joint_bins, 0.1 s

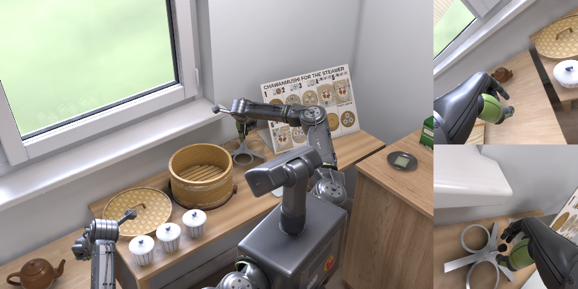R joints 113 53 -122 71 70 -76 86, 580 -502 98, 0 1 -100, 41 -91 -1, 32, tips 15 23 125, 23 70 126, 6 70 125, -10 40 66, -21 39 59. L joints 115 75 -93 115 81 -77 41, 460 329 191, 0 0 -100, -100 1 0, 7, tips 15 -31 124, 15 -62 126, 7 -44 74, -10 -40 66, -21 -39 59. Torso joints 309. Base. Camera -427 759 1263, 54 -59 -60, -76 -65 -5

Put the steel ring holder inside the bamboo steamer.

128 128 128 128 128 128 128 54 128 129 128 128 127 128 128 128 128 128 128 128 128 128 128 128 128 128 128 128 128 128 19 128 128 128 128 128 128 128 128 128 128 128 128 128 128 128 128 128 128 128
